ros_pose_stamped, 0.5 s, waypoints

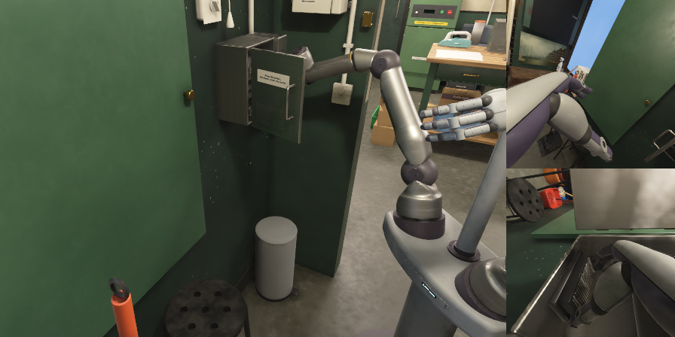R 514 -604 1129, 62 -43 -66, 62 78 7, 103, tips 16 -9 136, 28 114 137, 6 106 138, -16 103 134. L 262 75 1315, 48 -76 -44, -86 -50 -9, 106, tips 17 12 136, 28 -115 137, 5 -116 138, -18 -116 134. Camera 760 614 1563, -18 -84 -51, -98 21 0
right_pose: {position: {x: 0.5140, y: -0.6038, z: 1.1292}, orientation: {x: 0.316, y: 0.854, z: -0.107, w: 0.400}}
right_gripper: {position: 0.1030}
right_thumb: {thumb_x: 0.0159, thumb_y: -0.0094, thumb_z: 0.1363}
right_index: {index_x: 0.0283, index_y: 0.1141, index_z: 0.1369}
right_middle: {middle_x: 0.0055, middle_y: 0.1060, middle_z: 0.1379}
right_ring: {ring_x: -0.0165, ring_y: 0.1034, ring_z: 0.1338}
left_pose: {position: {x: 0.2618, y: 0.0747, z: 1.3148}, orientation: {x: 0.723, y: -0.446, z: 0.475, w: 0.229}}
left_gripper: {position: 0.1056}
left_thumb: {thumb_x: 0.0165, thumb_y: 0.0121, thumb_z: 0.1358}
left_index: {index_x: 0.0284, index_y: -0.1149, index_z: 0.1373}
left_middle: {middle_x: 0.0055, middle_y: -0.1156, middle_z: 0.1378}
left_ring: {ring_x: -0.0176, ring_y: -0.1161, ring_z: 0.1338}

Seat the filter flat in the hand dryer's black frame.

right_pose: {position: {x: 0.5131, y: -0.6037, z: 1.1207}, orientation: {x: 0.316, y: 0.854, z: -0.106, w: 0.400}}
right_gripper: {position: 0.0877}
right_thumb: {thumb_x: 0.0168, thumb_y: -0.0011, thumb_z: 0.1382}
right_index: {index_x: 0.0276, index_y: 0.1052, index_z: 0.1383}
right_middle: {middle_x: 0.0055, middle_y: 0.1062, middle_z: 0.1375}
right_ring: {ring_x: -0.0168, ring_y: 0.1035, ring_z: 0.1338}
